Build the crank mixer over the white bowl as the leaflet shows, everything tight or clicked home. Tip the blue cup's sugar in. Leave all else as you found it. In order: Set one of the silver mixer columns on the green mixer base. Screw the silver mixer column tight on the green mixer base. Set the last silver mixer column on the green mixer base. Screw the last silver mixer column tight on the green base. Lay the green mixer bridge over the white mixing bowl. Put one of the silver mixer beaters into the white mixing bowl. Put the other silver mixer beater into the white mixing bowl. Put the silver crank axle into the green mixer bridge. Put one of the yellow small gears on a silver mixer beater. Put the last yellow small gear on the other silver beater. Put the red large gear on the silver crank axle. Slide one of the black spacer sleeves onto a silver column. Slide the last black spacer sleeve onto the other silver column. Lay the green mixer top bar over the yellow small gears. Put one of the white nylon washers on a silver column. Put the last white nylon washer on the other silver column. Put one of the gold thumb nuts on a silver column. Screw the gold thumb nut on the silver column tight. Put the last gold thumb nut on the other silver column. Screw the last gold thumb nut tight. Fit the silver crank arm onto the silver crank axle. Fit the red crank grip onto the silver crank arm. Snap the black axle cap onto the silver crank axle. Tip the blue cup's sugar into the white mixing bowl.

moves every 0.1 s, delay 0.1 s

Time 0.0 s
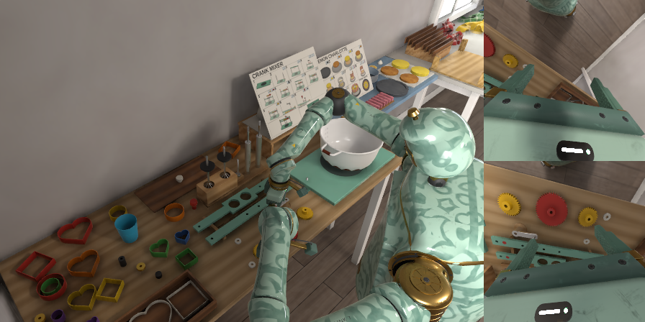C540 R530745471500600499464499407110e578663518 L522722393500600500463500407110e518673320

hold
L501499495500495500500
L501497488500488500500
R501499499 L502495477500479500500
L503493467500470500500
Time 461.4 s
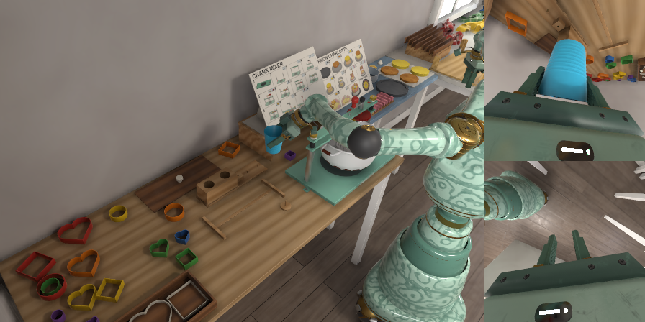C540 R750709632500600500505500600031e815675609 L527712536430571509488500401073e587661463

L541470514500498500500
L542475515e503476514
L546484516e503477519
L549493517499499500500e501483523
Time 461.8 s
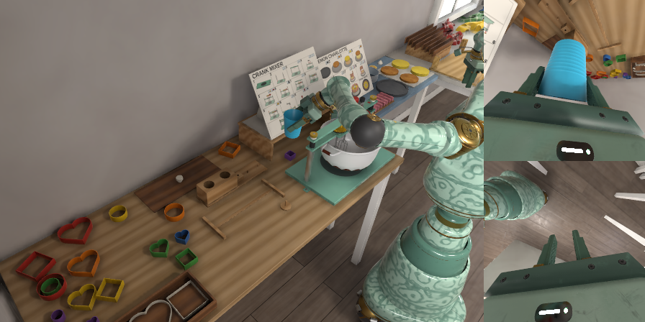C540 R750709632500600500505500600031e815675609 L545699542429570508490501401073e588653466

L551498517
L551500517500499499500
L550500518500498499500
L550501518
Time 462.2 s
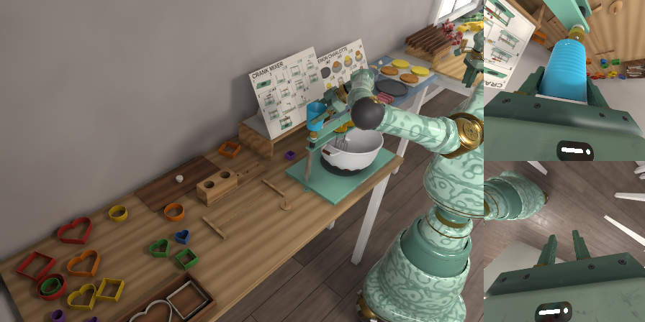C540 R750709632500600500505500600031e815674609 L567697549429570506491500400073e589645477

L551504517500499499500
L551505517
L550506517500499500500
L550507517
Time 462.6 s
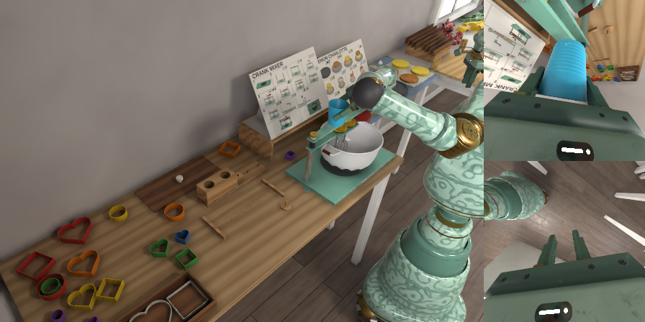C540 R750709632500600500505500600031e815674609 L586698556429571505493500400073e592639495

L551510517500499499500e522494548
L549514516
L546519515501499499500
L544525515e529509547
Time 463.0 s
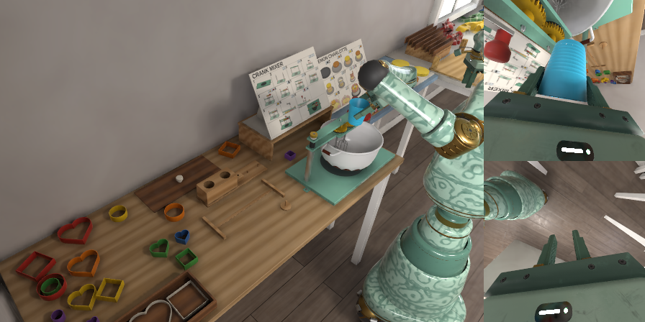C540 R750710632500600500505500600031e815675609 L610703565429570503495499400073e601637516

L542530514500499500500
L539533513
L534533511500500499500
L529530509
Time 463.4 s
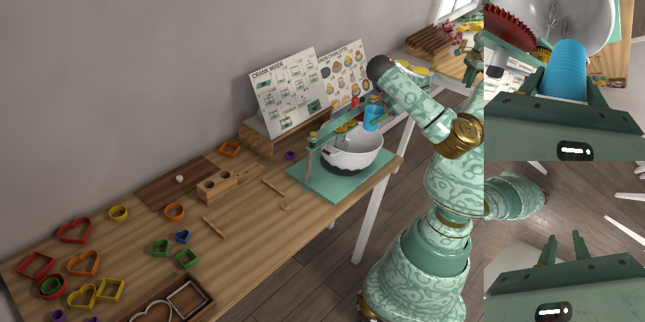C540 R750709632500600500505500600031e815674609 L627713571429570502497500400073e614643536

L521523506e520512519
L513515504
L506507501
hold
